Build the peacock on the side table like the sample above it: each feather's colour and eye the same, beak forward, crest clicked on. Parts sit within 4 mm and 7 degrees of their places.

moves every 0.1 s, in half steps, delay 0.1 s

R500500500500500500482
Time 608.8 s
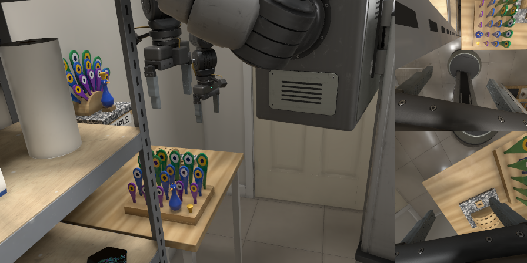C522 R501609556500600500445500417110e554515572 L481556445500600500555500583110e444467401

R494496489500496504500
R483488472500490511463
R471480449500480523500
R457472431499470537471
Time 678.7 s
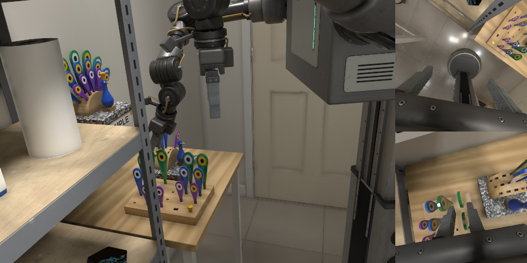C522 R451622521459590515534500594024e487520558 L505556426500600500498500600110e499467368

R477544508
R478546510
R484540508
R489526504
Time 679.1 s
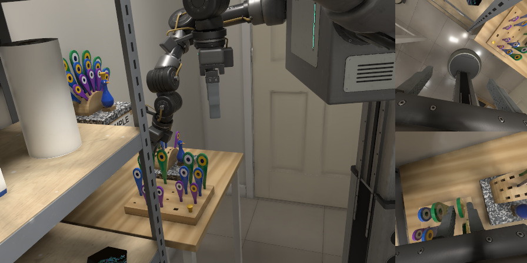C522 R447631523459590515534500594024e488526558 L505556426500600500498500600110e499467368

R496512500
R499504498
R500500500
R501500502500500500476
hold
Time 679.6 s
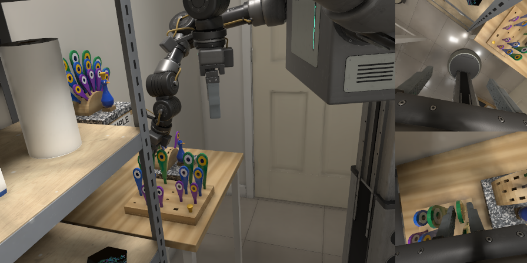C522 R446632523459590514534500594024e488528557 L505556426500600500498500600110e499467368

R500500500
hold
hold
hold
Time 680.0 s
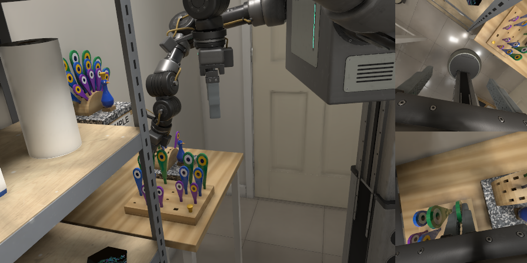C522 R446633523459590515534500594005e488528557 L505556426500600500498500600110e499467368

hold
hold
R500474500e496476501
R500450500
R505438507497504499500
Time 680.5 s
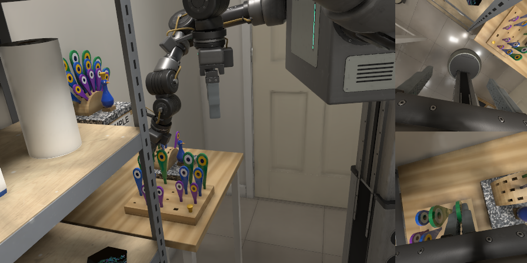C522 R446628523459590515534500594005e488523558 L505556426500600500498500600110e499467368

R511442517492510496500
R520446542485520493500
R529448566476532487500
R535454583471540485500
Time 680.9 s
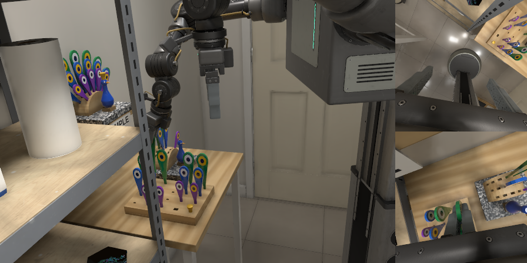C522 R450616530464593510547508588005e492516570 L505556425500600500498500600110e499467368

R536460591468542484500e566470610
R537470593466544483500e576478606
R535478594466546483500
R533486596466546483500
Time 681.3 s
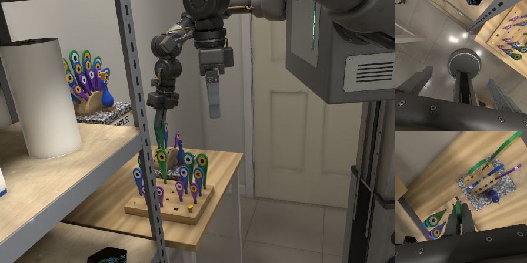C522 R457610549476597497573519566005e508511592 L505556426500600500498500600110e499467368

R530494598466544483500
R526508599466544483500
R521518597466544483500
R516528596467544485500
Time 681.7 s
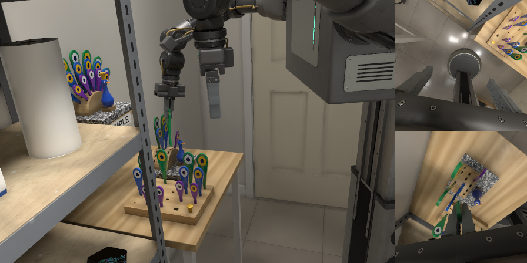C522 R463610569485597479592522534005e524514605 L505556426500600500498500600110e499467368

R511536592468544484500
R508544591468546484500
R506550585468544484500
R503558582469544486500
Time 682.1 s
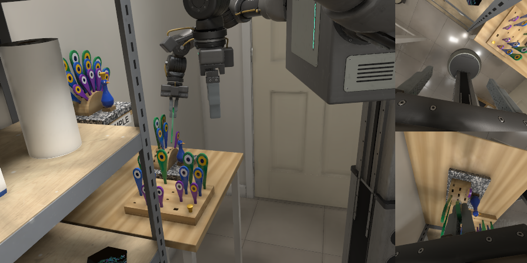C522 R465619588486591462599515499005e529521608 L505556426500600500498500600110e499467368

R499562577469542486500
R494560564474536488500
R491554550479528491500e460576449
R489540528487520494500
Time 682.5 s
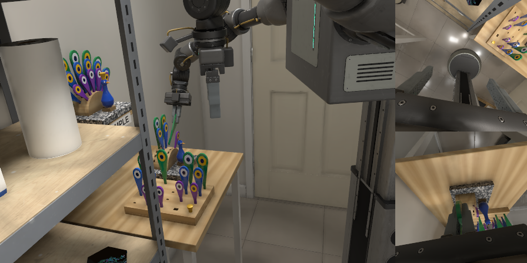C522 R464631602482584448596503471005e522536600 L505556426500600500498500600110e499467368

R491528510492512496500
R496514500
hold
hold
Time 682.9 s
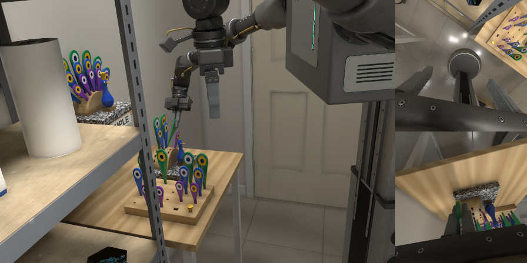C522 R463635603481582446594500466005e519542595 L505556426500600500498500600110e499467368

hold
R499500498
R498502494
R498504490
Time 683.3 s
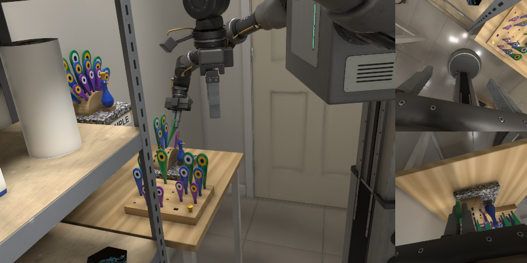C522 R463635603481582446594500466005e519542595 L505556426500600500498500600110e499467368

R498506490
R499506492
R497504491
R497504491
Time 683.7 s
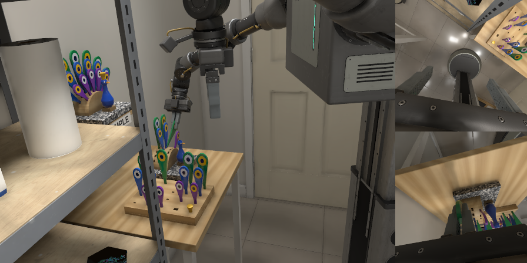C522 R463637601481582446594500466005e519543595 L505556426500600500498500600110e499467368

R498506490
R498506490
R497506491497500499500
R497506491
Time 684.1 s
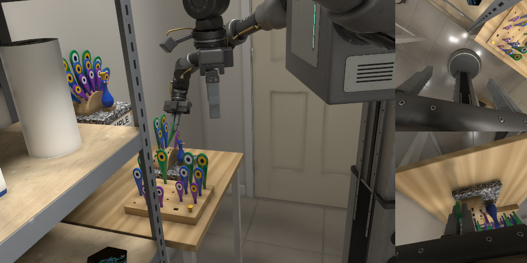C522 R462638599481582446594500466005e519544594 L505556426500600500498500600110e499467368

R496508489498500501500
R497508491
R498506490498500501500
R500504494
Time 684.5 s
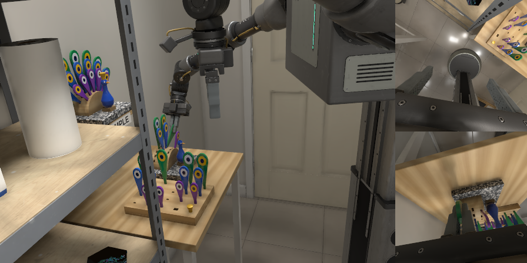C522 R461639597481581445594500466005e518546593 L505556426500600500498500600110e499467368

R499502496
hold
hold
R499500498500500500510
R499500498500500500509
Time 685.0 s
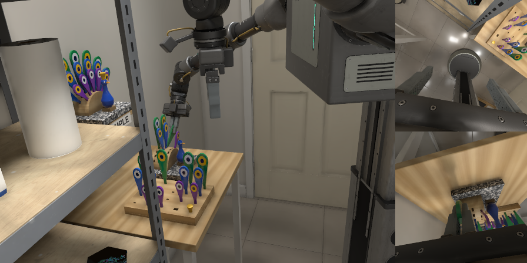C522 R461640597480581445594500466005e518546592 L505556426500600500498500600110e499467368

hold
hold
R501492502
R501466502
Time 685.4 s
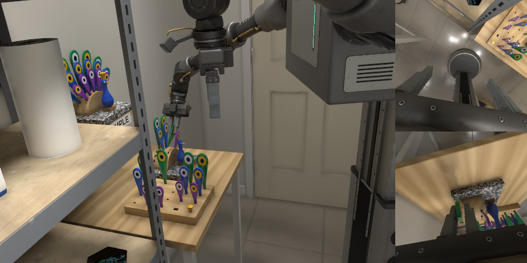C522 R461640596481581445594499466014e518546592 L505556426500600500498500600110e499467368

R500438500501498502500
R502412499503496503500
R503398490508490504510
R502400471515480505500
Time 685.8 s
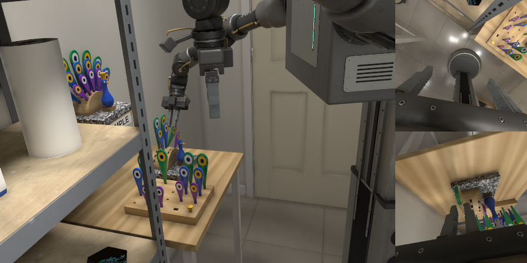C522 R461626596480582446595502468014e524531603 L505556426500600500498500600110e499467368

R500412447522470509500
R498434424528462513500
R495450410531458514500
R494468402532456516500e483464494
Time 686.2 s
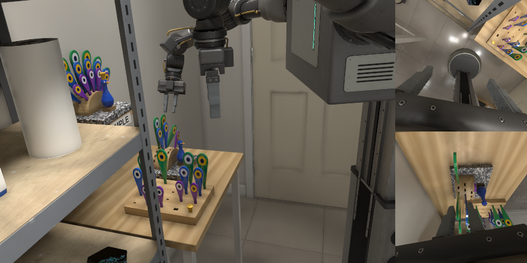C522 R461610584485589457599513491024e528518608 L505556426500600500498500600110e499467368

R492478398534454517500e468468482
R492488398536452517500e457476469
R490494399536452517500e444478457
R490500397537450518500
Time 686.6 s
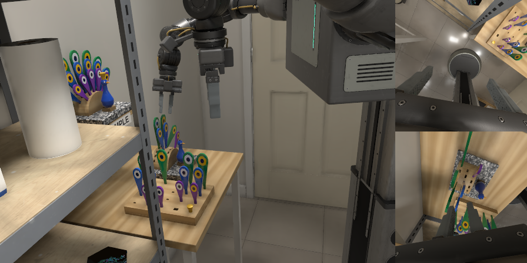C522 R459606564485596475594522527024e519512602 L505556426500600500498500600110e499467368

R488502398539450518500
R488510398539452518500
R485512397537452518500
R486518399534454517500
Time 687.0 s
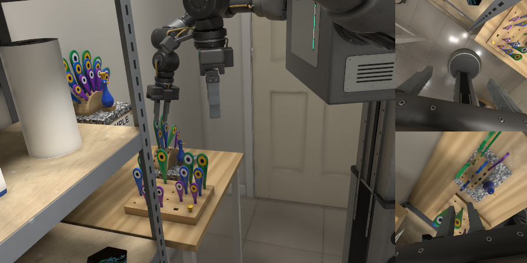C522 R456607543478597495574520564024e503511586 L505556426500600500498500600110e499467368

R484522399534456517500
R482528398533458515500e427512371
R481532403529462515500e441516370
R481534415524468513500
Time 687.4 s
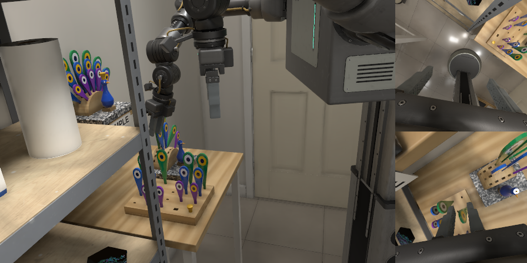C522 R452612522466594510549509587024e488514562 L505556426500600500498500600110e499467368

R482536434519476510500
R484536461513486506500
R487528483506492504500
R493516498
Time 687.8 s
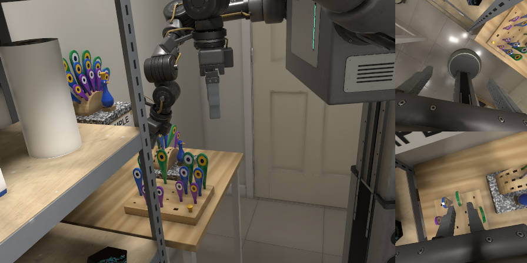C522 R448619510459590515535500594024e484519548 L505556425500600500498500600110e499467368

hold
hold
hold
hold
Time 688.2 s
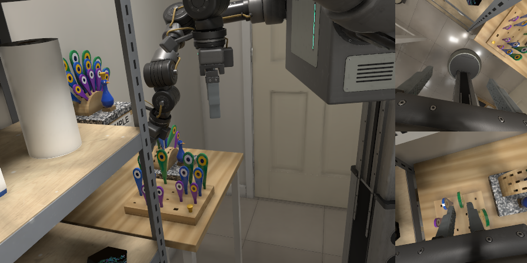C522 R448621510458590515534500594024e484520548 L505556426500600500498500600110e499467368

R492516503
R483534506
R479546508
R477546508
